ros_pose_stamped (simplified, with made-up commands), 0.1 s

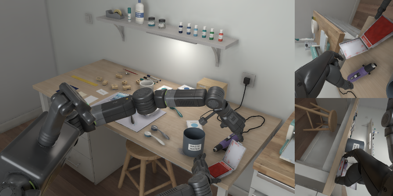R 748 216 15, 60 63 -48, -70 71 7, 86, tips 17 5 125, 23 92 128, 4 120 122, -15 124 114, -32 108 100. L 819 380 114, 6 59 -81, -84 46 28, 58, tips 15 3 125, 15 -97 125, 6 -44 74, -10 -40 66, -22 -39 59. Camera 708 -731 864, -21 85 -48, 97 23 0
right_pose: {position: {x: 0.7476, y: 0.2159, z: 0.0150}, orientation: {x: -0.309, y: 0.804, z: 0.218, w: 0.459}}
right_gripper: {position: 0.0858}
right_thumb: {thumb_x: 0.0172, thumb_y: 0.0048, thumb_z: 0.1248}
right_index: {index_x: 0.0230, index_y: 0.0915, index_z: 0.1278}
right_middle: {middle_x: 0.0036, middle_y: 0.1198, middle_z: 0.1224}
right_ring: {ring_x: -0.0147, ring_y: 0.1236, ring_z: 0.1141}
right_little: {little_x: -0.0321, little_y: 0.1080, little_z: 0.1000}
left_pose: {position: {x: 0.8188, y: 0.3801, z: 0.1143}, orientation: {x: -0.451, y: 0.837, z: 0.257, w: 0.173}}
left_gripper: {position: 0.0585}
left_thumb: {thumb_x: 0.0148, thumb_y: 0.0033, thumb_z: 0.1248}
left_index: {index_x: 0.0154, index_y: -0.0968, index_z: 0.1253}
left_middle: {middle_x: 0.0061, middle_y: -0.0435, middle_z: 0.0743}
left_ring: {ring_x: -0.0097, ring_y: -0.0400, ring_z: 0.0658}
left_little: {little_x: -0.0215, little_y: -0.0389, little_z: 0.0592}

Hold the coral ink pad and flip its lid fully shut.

right_pose: {position: {x: 0.7477, y: 0.2159, z: 0.0149}, orientation: {x: -0.309, y: 0.804, z: 0.219, w: 0.459}}
right_gripper: {position: 0.0720}
right_thumb: {thumb_x: 0.0186, thumb_y: 0.0137, thumb_z: 0.1249}
right_index: {index_x: 0.0225, index_y: 0.0824, index_z: 0.1287}
right_middle: {middle_x: 0.0037, middle_y: 0.1235, middle_z: 0.1214}
right_ring: {ring_x: -0.0147, ring_y: 0.1273, ring_z: 0.1122}
right_little: {little_x: -0.0331, little_y: 0.1121, little_z: 0.0970}
left_pose: {position: {x: 0.8155, y: 0.3772, z: 0.1156}, orientation: {x: -0.445, y: 0.842, z: 0.255, w: 0.169}}
left_gripper: {position: 0.0583}
left_thumb: {thumb_x: 0.0149, thumb_y: 0.0033, thumb_z: 0.1248}
left_index: {index_x: 0.0153, index_y: -0.0978, index_z: 0.1254}
left_middle: {middle_x: 0.0061, middle_y: -0.0435, middle_z: 0.0744}
left_ring: {ring_x: -0.0098, ring_y: -0.0403, ring_z: 0.0662}
left_little: {little_x: -0.0213, little_y: -0.0389, little_z: 0.0593}
